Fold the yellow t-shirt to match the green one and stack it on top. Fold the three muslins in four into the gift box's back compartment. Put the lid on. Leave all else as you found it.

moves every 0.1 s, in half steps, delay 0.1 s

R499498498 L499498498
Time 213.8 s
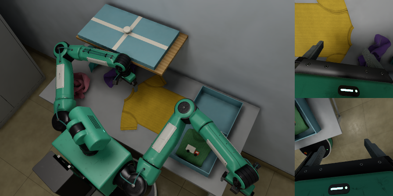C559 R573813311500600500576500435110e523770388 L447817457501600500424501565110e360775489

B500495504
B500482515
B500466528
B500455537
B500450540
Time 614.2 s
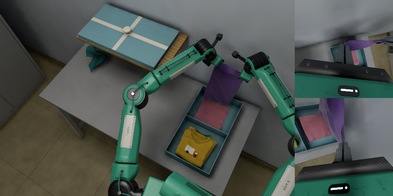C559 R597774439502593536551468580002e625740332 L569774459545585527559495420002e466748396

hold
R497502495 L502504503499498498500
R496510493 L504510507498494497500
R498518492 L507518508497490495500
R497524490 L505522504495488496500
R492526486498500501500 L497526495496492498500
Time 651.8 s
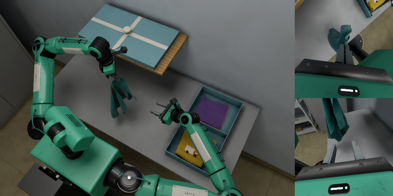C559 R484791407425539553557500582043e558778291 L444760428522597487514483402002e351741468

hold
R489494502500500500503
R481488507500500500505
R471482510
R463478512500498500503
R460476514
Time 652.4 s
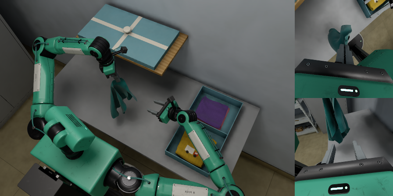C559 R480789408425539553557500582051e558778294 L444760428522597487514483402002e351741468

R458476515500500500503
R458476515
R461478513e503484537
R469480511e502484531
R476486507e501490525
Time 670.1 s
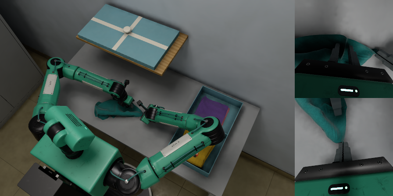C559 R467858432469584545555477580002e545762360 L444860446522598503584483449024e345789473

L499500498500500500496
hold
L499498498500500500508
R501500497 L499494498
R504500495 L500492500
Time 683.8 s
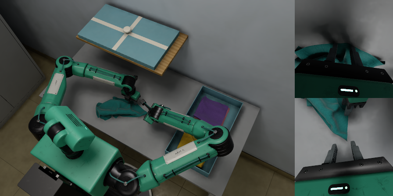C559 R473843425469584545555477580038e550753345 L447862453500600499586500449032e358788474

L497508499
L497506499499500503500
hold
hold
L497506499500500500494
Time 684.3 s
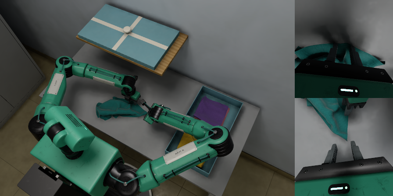C559 R473843424469584545555477580038e550753345 L447862453499600499586500449034e358788474

L497504499
hold
hold
L497506499501500502495
hold
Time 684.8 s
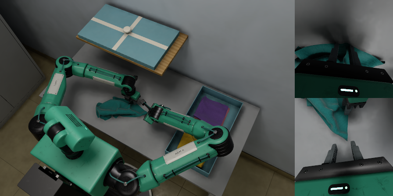C559 R473843424469584545555477580038e550753345 L447862453500600499586499449023e358788474

L497504499
hold
L497506499500500500494
hold
L496504498
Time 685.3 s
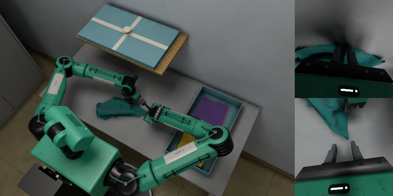C559 R473843424469584545555477580038e550753345 L448862453500600499586499449018e358788474

hold
L497504499499500503495
L497506499
hold
hold
L497504499500500500494
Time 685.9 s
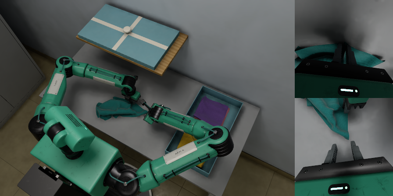C559 R473843424469584545555477580038e550753345 L448862453499600499586500449013e359788474

L497504499500500500494
L496506498
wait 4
L497504499
hold
hold
L496506498
hold
hold
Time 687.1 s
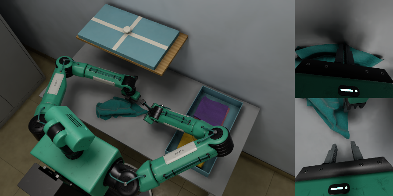C559 R473843424469584545555477580038e550753345 L448862453500600499586500449005e358788474

hold
hold
L497504499
hold
hold
L496506498
hold
hold
hold
L497504499
hold
hold
L496506498
hold
hold
hold
L497504499
hold
hold
L496506498
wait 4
L497504499
hold
L496506498
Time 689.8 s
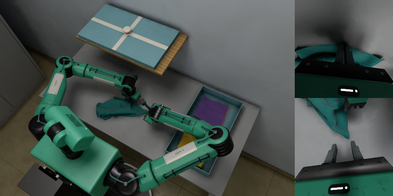C559 R473843424469584545555477580038e550753345 L448862453500600499586500449005e358788474

hold
hold
hold
L497504499
hold
L496506498
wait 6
L497504499
hold
hold
L496506498
hold
hold
L497504499
L497502499
L496500498
L496500498500498500495
L497496499
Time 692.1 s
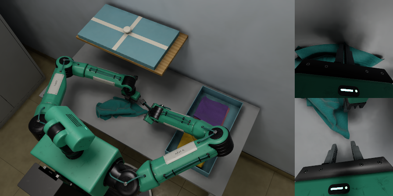C559 R473843425469584545555477580038e550753345 L447862453499600499586500449003e358788474

L497492499
L498486497
L496484493
L497488495
hold
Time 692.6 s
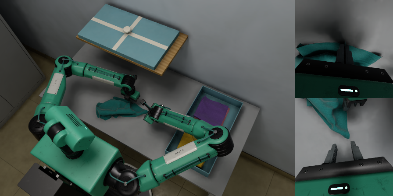C559 R473843425469584545555477580038e550753345 L447860453500600499586500449002e358787474

hold
hold
R500494496501500502500 L496490493502502499500
R502486492500500504503e508506482 L493480488503504498500
R506480490501498509500 L491468484505504497500
R507474489502498511500 L491460480507504496500
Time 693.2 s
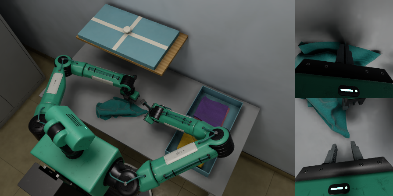C559 R473841424468583545555478580041e551754343 L446857452500600500585500448002e357786474

R507470489501498513500e515510459 L489454477507504496500
R508470486501496513500e520528451 L487452478508506498500
R507472484502496515500 L487452478507508496500
R507472484502498515500 L489452477507508496500
R505470485501500513500 L488452475504510495500
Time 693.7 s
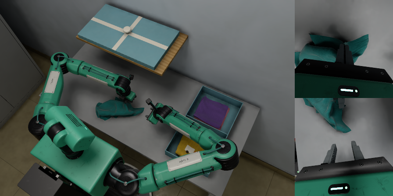C559 R476834421457578545555484582041e555757330 L444846446504600507583500444002e354779475

R505470485503500512500 L488452475502512496500
R505472485503498512500 L488452475502512496500
R505472485501498513500 L488452475504512495500e488468500
R505472485501498513500 L489450477503512494500
R505470485501498513503e507516464 L489450477501512495500
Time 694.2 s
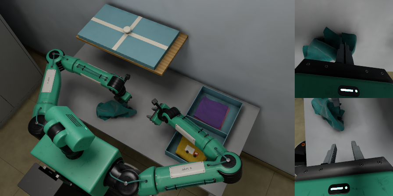C559 R478827417447571546556489582041e558761319 L441833440509599510576499435002e352772474

R504470486501500513500e503512470 L491450480502512496500
R505470488501500513500e503514470 L494450482504514495500
R505470488503500512500 L496448486502516496500
R504470491503500510500 L496446486499516498500
R501472490502500508500 L497446488499516498500
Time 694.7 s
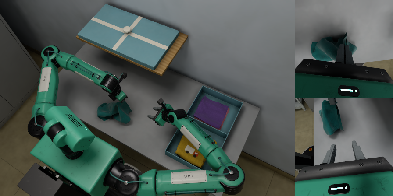C559 R480819414438564546557495582044e559765309 L439819435515598511567498426002e349765474

R504470491502500508500 L497446488498518497500
R504470491502500508500 L497446488498518497500
R502470492503500510503 L498444489499518498500
R501470490503500510500 L500444488499518498500
R502470492502500508500 L500446488499518498500
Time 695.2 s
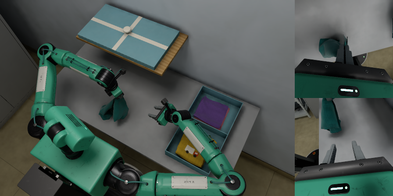C559 R481811411433557548557498582047e559768303 L439805432519598507555496416002e347759473

R500470493504500507500 L501444490499518498500
R500472493504500507500 L502444492498516497500e497476495
R500474493502500508500 L503446494498516497500
R499474494502500508503 L503444494500516496500
R500474496504500507500e498496492 L504446495500514496500
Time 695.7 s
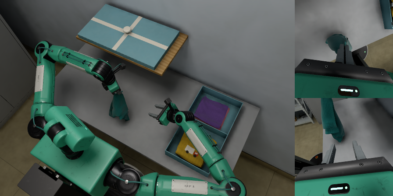C559 R482804409429551549557500582047e558770298 L440790429522598503540494409002e347753472

R500474496505500504500 L504446495500514496500
R500474496505500504500 L504444495498514497500
R499474494503500505500 L504444495498514497500
R500476496504500507500 L505446497500514496500e509480495
R500476496503500505503 L505446497500514496500e506478494
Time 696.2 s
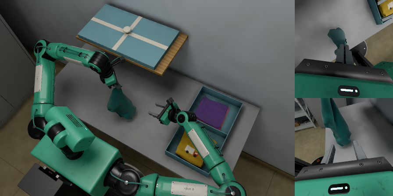C559 R482797408427545551557500582050e558769294 L442775428525597499527492404002e348749470

R500478496503500505500 L507448496500514496500
R498480497503500505500 L505452497500512496500
R496484498 L503460498499510498500
R496488498504500502500 L501472497499508498500
R497492499 L501484497
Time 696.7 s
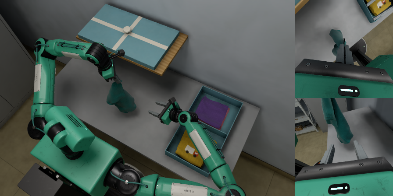C559 R483792408425540552557501582053e558770292 L444762428528596495516491402002e351744469

hold
L497498499
hold
hold
hold
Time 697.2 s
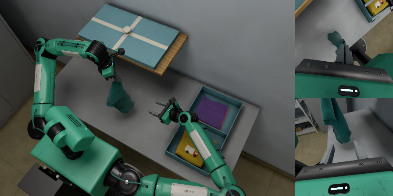C559 R483791408425539553557500582053e558770292 L444760428529596495514490401002e351743469

hold
L496500500
hold
hold
hold
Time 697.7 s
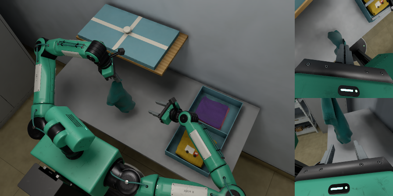C559 R483791408425539553557500582053e558770292 L444761428529596495514490401002e351744469

hold
hold
hold
hold
hold
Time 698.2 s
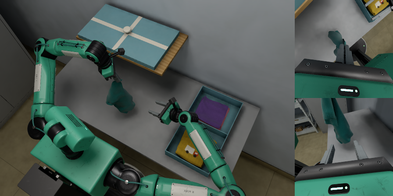C559 R483791408425539553557500582053e558770292 L444761428529596495514490401002e351744469

hold
hold
hold
hold
hold
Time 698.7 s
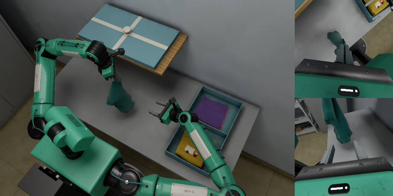C559 R483791408425539553557500582053e558770292 L444761428529596495514490401002e351744469

hold
hold
hold
hold
hold
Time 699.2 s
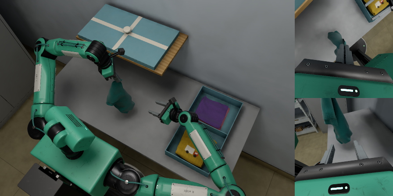C559 R483791408425539553557500582053e558770292 L444761428529596495514490401002e351744469

hold
hold
hold
R497498499500498500500 L498496497501502497500
R499498498 L501496495502504492500
R499498498500496500500 L504496495503506489500
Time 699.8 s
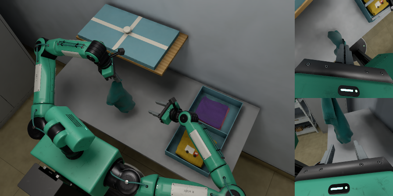C559 R483791408424539552557500582053e558770292 L444760428529595495514490401002e351744469

R500500500500494500500 L506496494504510486500
R502500499500492500500 L508494493503512485500
R502500499500492500497 L509494492504510484500
R502500499500494500500 L509494492504510484500e489510504
R502500499501494502500 L508494493503510482500
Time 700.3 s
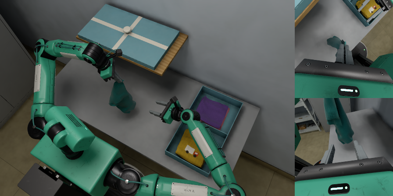C559 R484792408421539548552500585050e558771294 L447759426541591495504493400002e349746470

R501500497501494502500 L507494492503512482500
R499500498500492500500 L509494492504512484500
R500498500500492500500 L509492492503510485500
R502500499500494500497 L509492492503510485500
R502500499500494500500 L507494492504510484500
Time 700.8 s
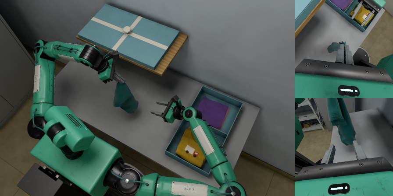C559 R485792407418538543546500589050e558771296 L450758425554584493493496400002e347750471

R501500497500494500500 L507494492504510484500
R499500498500494500500 L505494493502508487500
R499498498 L501496495502506492500
L501498497501504495500
hold
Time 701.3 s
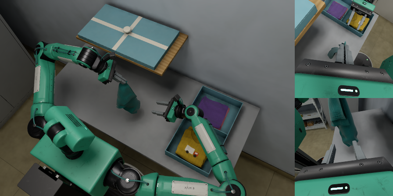C559 R485792407416538539542500591047e558772297 L452757423563577491485500401002e345754472

hold
hold
hold
hold
hold
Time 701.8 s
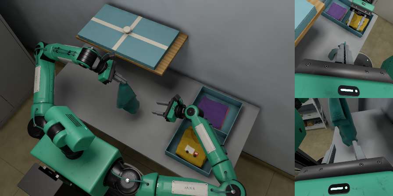C559 R485792407416538539542500591047e559772297 L452757423564576490485500401002e345754472

hold
hold
hold
hold
hold
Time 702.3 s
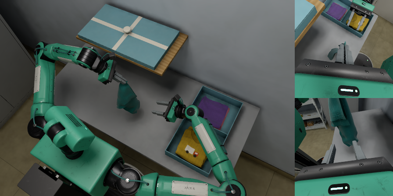C559 R485792407416538539542500591047e558772297 L452757423564576490485500401002e345754472

hold
hold
hold
hold
hold
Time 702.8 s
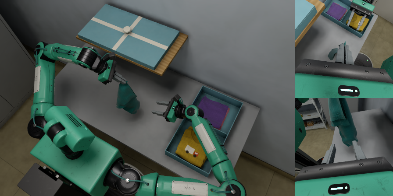C559 R485792407416538539542500591047e558772297 L452757423564576490485500401002e345754472

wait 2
R496490505500498500500
R494480513500494500496
R489472520500492500500
R484468523500490500496e504502546
R481466523502490499500e504514551 Le499498498
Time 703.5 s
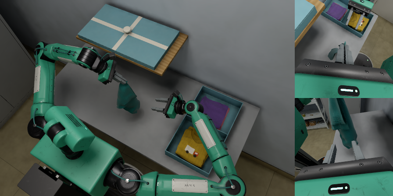C559 R484788411414538535538501592040e559771302 L452757423564576490485500401002e345754472

R479468524501490502497e502516552
R477472520501490502500e501516553
R474480520500488500497e501522553
R475484517502488499500e499522554
R471488514500490500497e498520548
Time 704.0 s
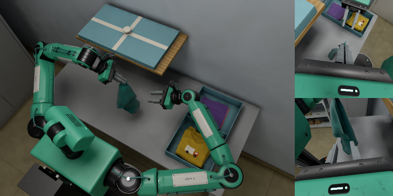C559 R479781417411538526528500596034e559775315 L452757423564576490485500401002e345754472

R471492514500492500500e496514544 Le503506501
R470494513500492500496
R467500510
R465508507501500502497
R465512504
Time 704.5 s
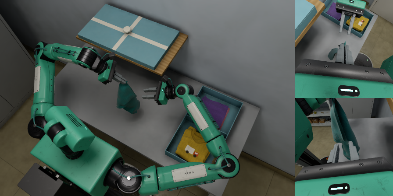C559 R471780421409537520522500598024e558778326 L452757423564576490485500401002e345754472

R464514502
R470514501
R478510499
R487506498
R495502499500500500497
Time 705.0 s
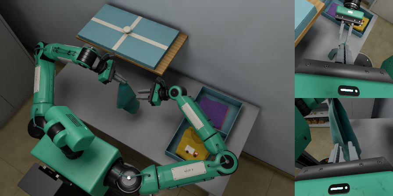C559 R464784421409537521522500597024e558779330 L452757423564576490485500401002e345754472

hold
R499498498500500500497
hold
hold
R492500498501500497500e498492508
R486502499501500497496e497490511
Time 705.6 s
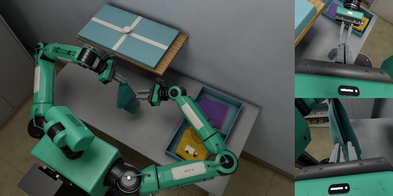C559 R464784421409537521522500597021e557780330 L452757423564576490485500401002e345754472

R484502500
R484504500
R486506499
R487504501
hold
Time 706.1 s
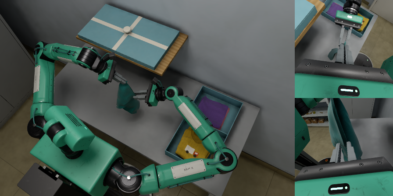C559 R460786422410538521522500597017e557779332 L452757423564576490485500401002e345754472

hold
R498498497
hold
hold
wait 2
R497498499500500500483
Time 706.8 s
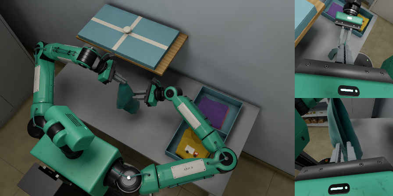C559 R459786422410538521522500597017e557779332 L452757423564576490485500401002e345754472

hold
hold
hold
hold
hold
